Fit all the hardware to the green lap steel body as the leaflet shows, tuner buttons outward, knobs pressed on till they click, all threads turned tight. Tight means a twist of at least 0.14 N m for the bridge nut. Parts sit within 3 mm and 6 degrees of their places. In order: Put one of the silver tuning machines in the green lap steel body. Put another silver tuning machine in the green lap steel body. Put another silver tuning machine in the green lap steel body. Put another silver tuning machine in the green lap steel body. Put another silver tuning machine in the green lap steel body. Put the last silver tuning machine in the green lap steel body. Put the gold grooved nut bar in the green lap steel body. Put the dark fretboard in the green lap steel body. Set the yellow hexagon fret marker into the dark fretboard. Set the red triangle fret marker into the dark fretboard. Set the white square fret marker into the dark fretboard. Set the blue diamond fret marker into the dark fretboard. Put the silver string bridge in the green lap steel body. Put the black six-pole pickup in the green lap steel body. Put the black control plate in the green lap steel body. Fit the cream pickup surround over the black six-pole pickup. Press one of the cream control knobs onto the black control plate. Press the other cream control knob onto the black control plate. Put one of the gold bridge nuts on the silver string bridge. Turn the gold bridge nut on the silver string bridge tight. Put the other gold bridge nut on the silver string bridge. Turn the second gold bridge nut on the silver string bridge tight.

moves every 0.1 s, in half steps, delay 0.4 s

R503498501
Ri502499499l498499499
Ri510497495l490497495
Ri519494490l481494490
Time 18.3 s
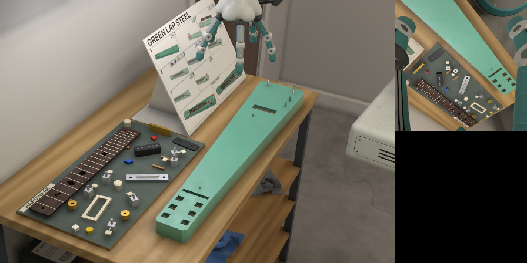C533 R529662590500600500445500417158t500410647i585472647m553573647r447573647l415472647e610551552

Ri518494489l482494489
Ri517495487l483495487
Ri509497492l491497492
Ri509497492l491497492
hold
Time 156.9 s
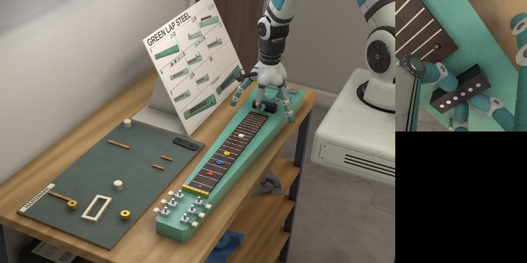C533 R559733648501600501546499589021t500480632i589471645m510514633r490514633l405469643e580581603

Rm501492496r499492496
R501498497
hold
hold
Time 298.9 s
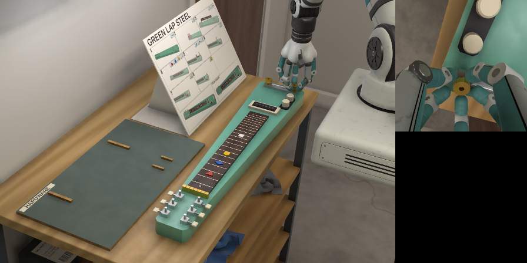C533 R584727674500600500442500582028t500478646i521494647m513518646r487518647l479493647e596585611

R501498497500394500500
R501498497500394500500
R499498498500394500500
R499498498500394500500
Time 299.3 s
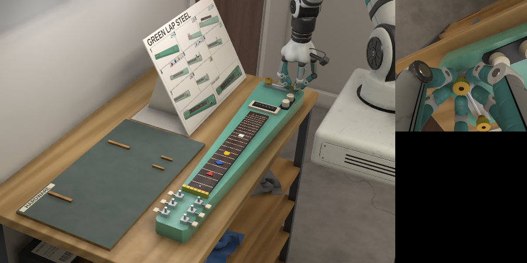C533 R584727674500600500401500516028t500478646i521494647m513518646r487518647l479493647e596585611

R501498497500394500500
R501498497500392500500
R501498497500392500500
R501498497500414500500
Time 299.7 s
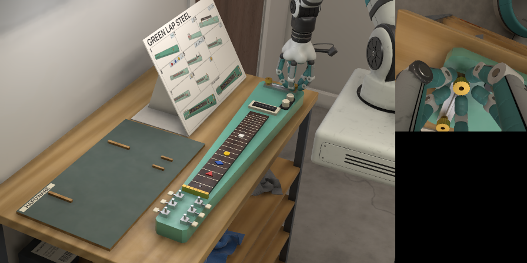C533 R584727674500600500419500442028t500478646i521494647m513518646r487518647l479493647e596585611

R501498497501456502500
R501498497501486502500
hold
hold
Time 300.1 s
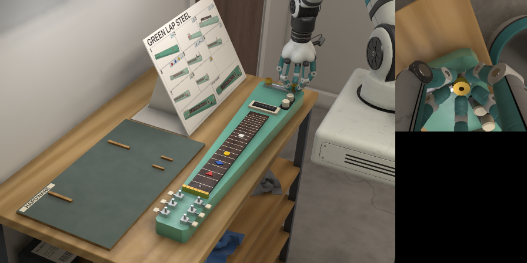C533 R584727674500600500483500401028t500478646i521494647m513518646r487518647l479493647e596585611

R501496497502506499500t500502500i497500500m499498500r502497499l504501499
R501498497502512499500t500504500i495501500m498496500r503495499l506502499
R501498497500520500500i495501500m497496500r503495500l505502500
R501498497500532500500t500504500i495502500m497496500r503496500l504501500
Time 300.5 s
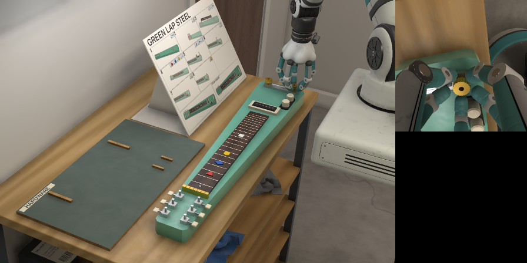C533 R584728674500600500495500400028t500478646i521494647m513518646r487518647l479493647e596585611

R501498497500562500500t500504500i495502500m497496500r501500500l505501500
R501498497500590500500t500499500i498501499m499499499r501498499l502500499
R501498497500604500500t500503498i494503496m496495496r504493496l506502496
R501500497500606500500t500506496i490504493m494492494r506489493l511503493
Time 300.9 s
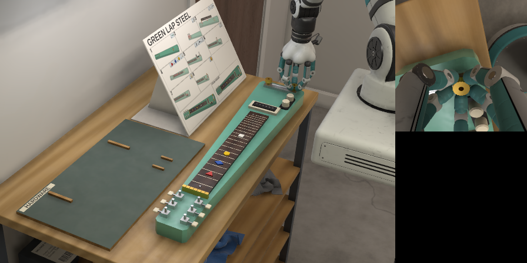C533 R584728674500600500487500401021t500481646i517494647m511515647r489514647l483495647e596585611

R502498499500608500500t500507496i489504493m493491494r507489493
R502496499500608500500t500506497m494492495r506490494
R502496499502606499500
R502496499502606499500i490505494
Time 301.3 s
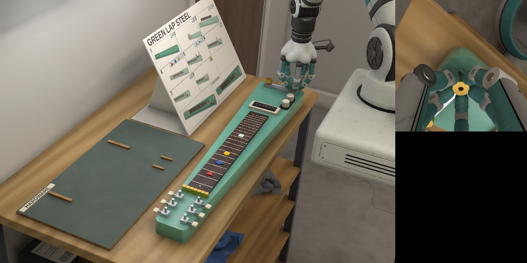C533 R584728674500600500427500432018t500483646i515494647m510513646r491514647l484495647e596585611

R501496497501608502500
R502496499501608502500
R502496499500606500500
R501496497500606500500
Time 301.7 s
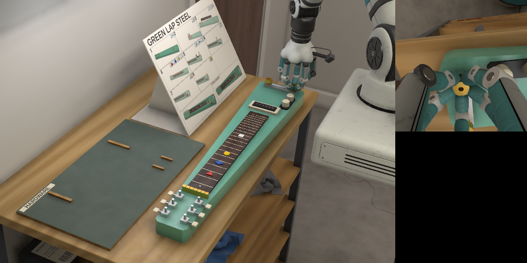C533 R584728674501600500400501504017t500483646i515494646m510513646r491514646l485496646e596585611

R501496497500608500500
R501496497500608500500
R501498497502606499500
R501498497502606499500
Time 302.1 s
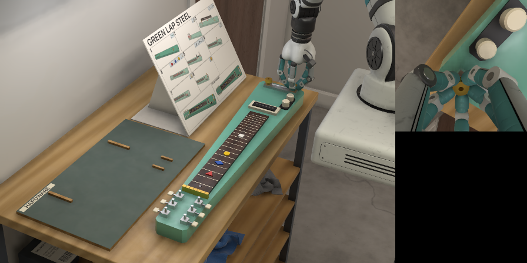C533 R584728674500600500432500574017t500483646i515494646m510512646r491514646l485496646e596585611

R501496497501606502500
R501496497501608502500
R501496497500608500500
R501496497500606500500i490506495l511502495
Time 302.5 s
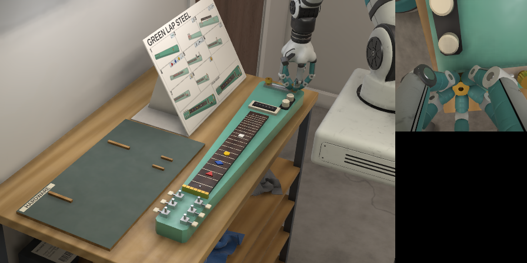C533 R584728674501600500505500600017t500483646i515494646m510512646r491514646l485496646e596585611

R501498497500606500500
R501498497502608499500
R501498497502608499500
R501498497501606502500
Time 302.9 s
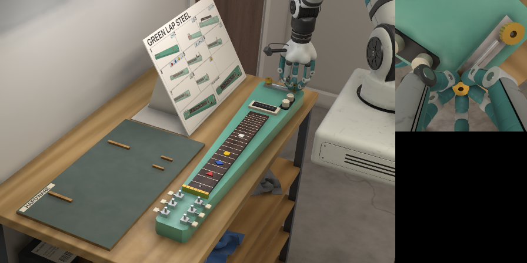C533 R584728674500600500575500567017t500483646i515494646m510512646r491514646l485496646e596585611

R501498497501606502500
R501498497500606500500
R501498497500608500500
R501498497502608499500
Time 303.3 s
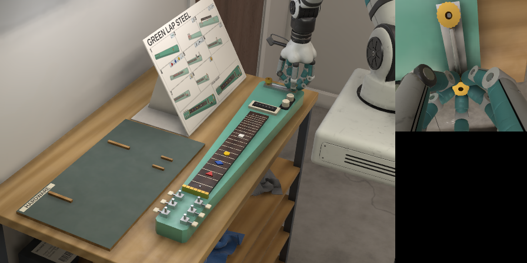C533 R584728674501600500600499494017t500483646i515494647m509513646r491514646l485495647e596585611

R501498497502586499500
R501498497500546500500
Rt500504498i492506495m495494496r504491495l510502495
Rt500503499i494505496m496495497r503492496l508501496
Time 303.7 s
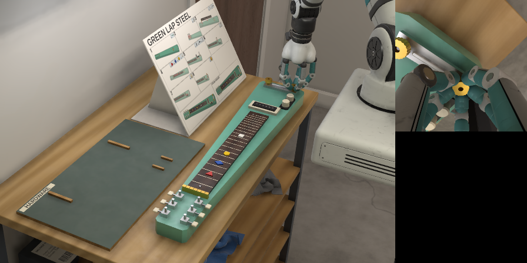C533 R584728674500600500566500425017t500483646i515494647m509512646r491514646l485495647e596585611

hold
Rl508502496
Rt500504498
hold
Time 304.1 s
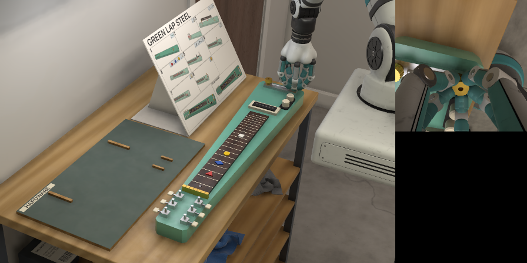C533 R584728674500600500540500408017t500483646i515495647m509513646r491514646l485495647e596585611

R502500499
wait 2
R501498497500496500500t500502499i496502498m498497498r503496498l505501498
R501498497500490500500t500501500i499500500m500499500r500499500l501500500
R501500497500480500500t500499500i501500500m500501500r500501500l499500500
R501500497500468500500m501501500r500501500
R501500497500438500500t500499499i501500499r500501499l499500499
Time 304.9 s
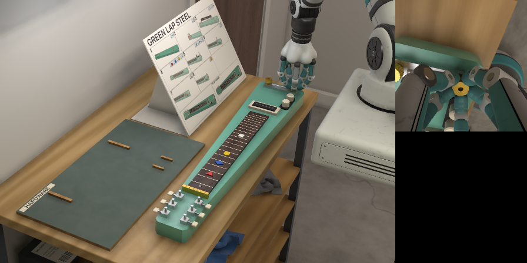C533 R584728674500600500541500409017t500483646i515495646m509513646r490514646l484495647e596585611

R501498497500410500500t500499500i501499500m501501500r499501500
R501496497500396500500t500497500i503499500m502502500r498502500l497500500
R501496497500394500500t500498500
R501498497500394500500i502499500
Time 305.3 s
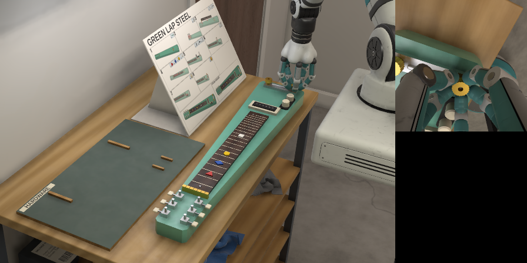C533 R584728674500600500554500416020t500481646i516495647m510514646r490515647l483494647e596585611

R499498498500394500500i502499500m501501500r499501500l499499500
R499498498500392500500r499501500
R502498499500392500500t500499501i501500500m501501500
R502498499500394500500
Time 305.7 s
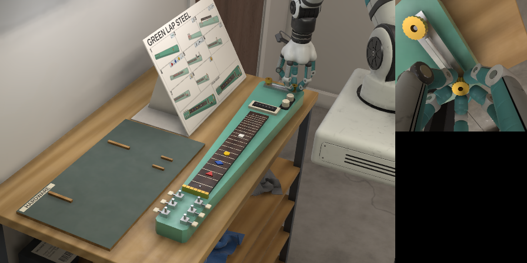C533 R584728674500600500596500471025t500479646i519494647m511516646r488516647l481494647e596585611

R501498497500394500500
R501498497500394500500
R501498497500394500500
R501496497500394500500
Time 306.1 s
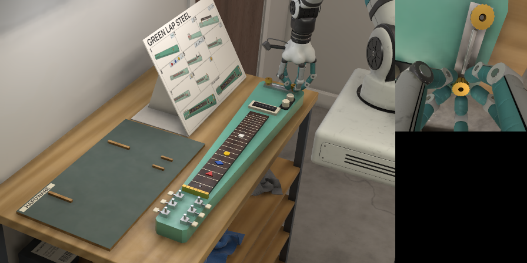C533 R584728674501600500588499548027t500479646i520493647m512517646r487517647l480493647e596585611

R501496497500394500500
R501498497500394500500
R501498497500394500500
R501498497499392498500
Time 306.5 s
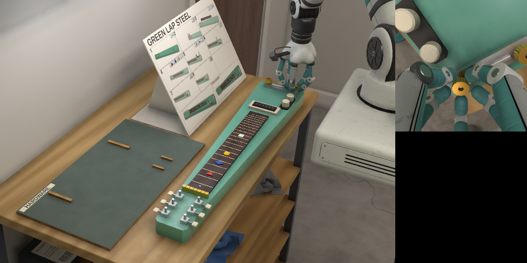C533 R584728674500600501528499596028t500478647i520493647m513518646r487518647l480493647e596585611

R501498497499392498500
R501498497500394500500
R501498497500394500500
R501498497500394500500
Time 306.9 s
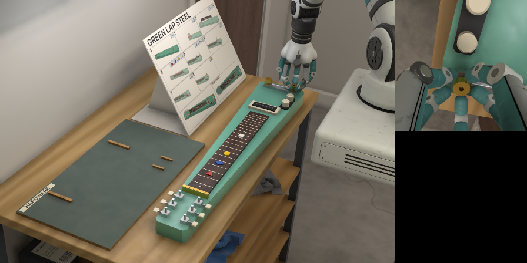C533 R584728674500600500452500588028t500478647i520493647m513518646r487518647l480493647e596585611

R499498498500394500500
R501498497500394500500
R501498497500394500500
R501498497500394500500
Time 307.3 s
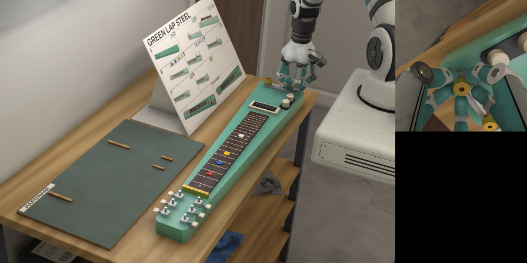C533 R584728674500600500407500537028t500478647i520493647m513518646r487518647l480493647e596585611

R501498497500394500500
R501498497500392500500
R501496497500392500500
R501496497500414500500
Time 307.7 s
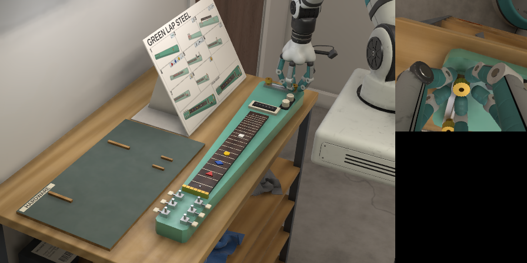C533 R584728674500600500413500451028t500478647i520493647m513518646r487517647l480493647e596585611

R500498496500456500500
hold
hold
R501498497500504500500t500502500i499501500m499499500r501499500l502501500
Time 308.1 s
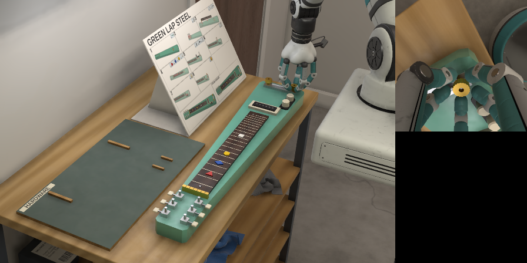C533 R584728674500600500473500404028t500478647i520493647m513518646r487517647l480491647e596585612

R502498499500510500500t500505500i495502500m497496500r503496500l505502500
R502498499503520501500t500506500l505502500
R501498497503532501500t500506500i495501500m497496500r503496500l506502500
R501496497500562500500t500506500i495501500m500499500r501499500l506502500
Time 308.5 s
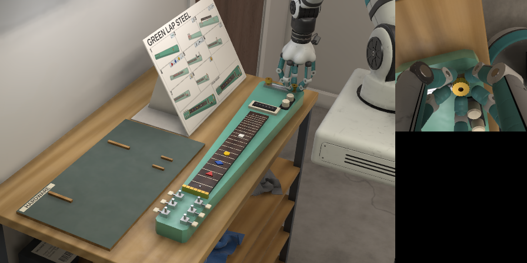C533 R584728674500600500492500400028t500478647i520493647m513518646r487517647l480493647e596585611

R501498497498592501500t500500499l501500499
R501498497500604500500t500507496i492503495m494492495r505491495l509502495
R500498496500606500500t500512493i485506490m489486490r510484490l516504490
R499498498500608500500t500517490i480508485m486482486r513480485l523506485
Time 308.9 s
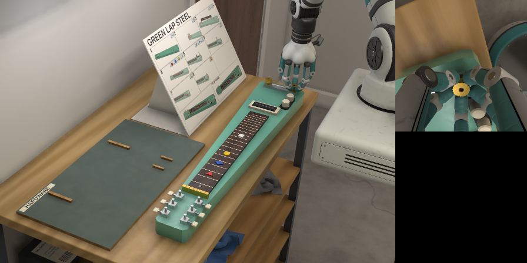C533 R584728674500600501478501402020t500483647i516495647m511515647r490515647l484495647e596585611

R499496498500608500500m487483487r512481486
R499496498501608502500i481508487m487484488
R499496498503608501500r510481487l522505486
R500496500500608500500i482510487r509480487
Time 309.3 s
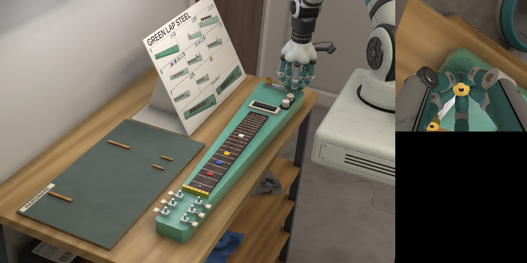C533 R584728674500600500419500441017t500484647i514494647m510513646r491514647l485496647e596585611

R500496500500606500500
R500496500500606500500
R500496500501608502500
R500496500501608502500
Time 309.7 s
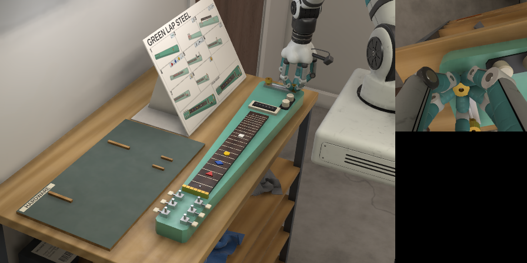C533 R584728674500600501401500517016t500485647i514494646m510512646r492514646l485496647e596585611

R502496499500608500500
R502496499500608500500i482510487r509480487l522504486
R502496499501608502500
R502496499501598502500
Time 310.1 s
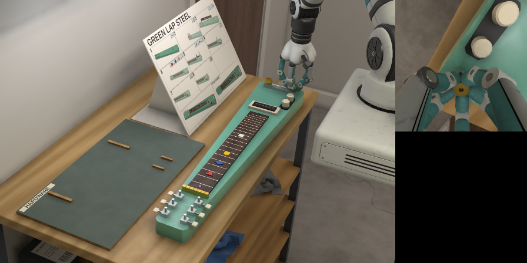C533 R584728674500600500442500582016t500485647i514494646m510513646r492514646l485496647e596585611

R502496499500574500500
R502496499500552500500
R502496499502542499500
R502496499502540499500i482511487r508479487
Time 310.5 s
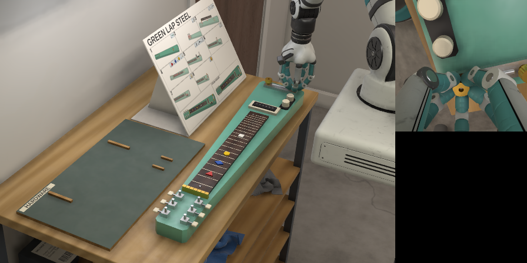C533 R584728674500600500518500598016t500485647i514495646m509513646r491514646l485496647e596585611

R502496499500540500500
R502496499501540502500
R502496499501540502500
R502496499500542500500i483513487m487486489l523502486
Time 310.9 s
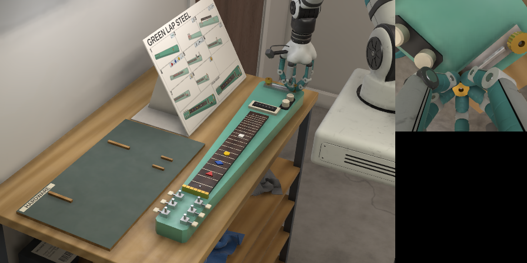C533 R584728674500600500559500581016t500485647i514494646m510512646r492514646l485496647e596585611

R502496499500542500500
R502496499502536499500i483514487m485487489r507478487l523501486
R502496499502520499500
hold
